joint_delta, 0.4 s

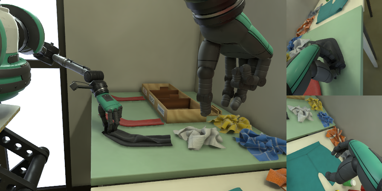R joints -4 103 23 101 112 -61 -12, 503 -380 278, -1 1 -100, 89 45 0, 49, tips 15 15 125, 23 79 126, 6 79 126, -10 40 66, -22 39 59. L joints 27 74 -47 131 67 -39 -9, 372 145 15, 5 -8 -100, -53 85 -9, 4, tips 15 -40 122, 23 -59 124, 6 -59 124, -9 -40 61, -22 -40 56. Torso joints 220. Base. Camera 312 -685 377, 22 94 -26, 98 -21 4

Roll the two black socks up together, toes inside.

R500501500500500500501500t500500500m500500500r500500500l500499499 L499499498498499499498496t502482493i499509497m500509497r500500500l501500499 B500500500
